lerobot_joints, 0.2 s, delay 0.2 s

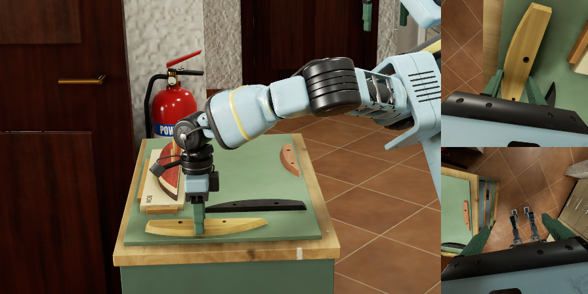R joints 148 4 -71 76 -66 115 -98, 431 22 333, 0 0 -100, 0 -100 0, 110. L joints 84 128 -83 96 110 -67 28, 139 723 30, -3 1 -100, 89 -45 -3, 48. Torso joints 346. Base. Camera -1172 1282 737, 85 -40 -35, -44 -90 -3
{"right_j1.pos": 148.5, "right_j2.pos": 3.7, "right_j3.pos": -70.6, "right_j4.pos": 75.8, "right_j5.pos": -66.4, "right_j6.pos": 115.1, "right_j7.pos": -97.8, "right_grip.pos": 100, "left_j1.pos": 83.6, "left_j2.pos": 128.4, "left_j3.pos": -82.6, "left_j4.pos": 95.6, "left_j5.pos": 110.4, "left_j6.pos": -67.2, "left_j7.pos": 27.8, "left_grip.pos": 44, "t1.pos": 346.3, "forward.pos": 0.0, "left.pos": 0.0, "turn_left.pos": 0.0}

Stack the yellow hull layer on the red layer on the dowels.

{"right_j1.pos": 148.5, "right_j2.pos": 3.7, "right_j3.pos": -70.6, "right_j4.pos": 75.7, "right_j5.pos": -66.5, "right_j6.pos": 115.2, "right_j7.pos": -97.9, "right_grip.pos": 100, "left_j1.pos": 81.1, "left_j2.pos": 129.7, "left_j3.pos": -70.8, "left_j4.pos": 95.5, "left_j5.pos": 112.2, "left_j6.pos": -76.3, "left_j7.pos": 22.5, "left_grip.pos": 35, "t1.pos": 346.4, "forward.pos": 0.0, "left.pos": 0.0, "turn_left.pos": 0.0}
